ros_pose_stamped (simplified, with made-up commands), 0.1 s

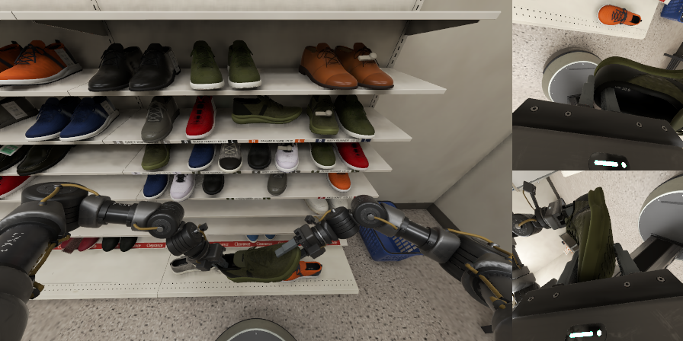R 353 -90 806, -29 82 -50, -6 -54 -84, 56. L 364 121 705, -4 -42 -91, -8 -90 42, 13. Base. Head 0 42. Camera 134 0 1374, 74 0 -67, 0 -100 0
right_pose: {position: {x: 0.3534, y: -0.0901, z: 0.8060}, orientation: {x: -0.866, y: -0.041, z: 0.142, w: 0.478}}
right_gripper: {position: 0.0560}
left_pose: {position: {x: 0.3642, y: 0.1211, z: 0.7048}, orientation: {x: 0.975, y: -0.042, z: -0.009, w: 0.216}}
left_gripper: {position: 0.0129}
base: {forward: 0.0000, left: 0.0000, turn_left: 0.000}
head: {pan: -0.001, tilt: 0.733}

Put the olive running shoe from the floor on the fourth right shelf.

right_pose: {position: {x: 0.3533, y: -0.0901, z: 0.8061}, orientation: {x: -0.866, y: -0.042, z: 0.140, w: 0.478}}
right_gripper: {position: 0.0460}
left_pose: {position: {x: 0.3633, y: 0.1209, z: 0.7053}, orientation: {x: 0.975, y: -0.042, z: -0.010, w: 0.219}}
left_gripper: {position: 0.0003}
head: {pan: 0.000, tilt: 0.733}
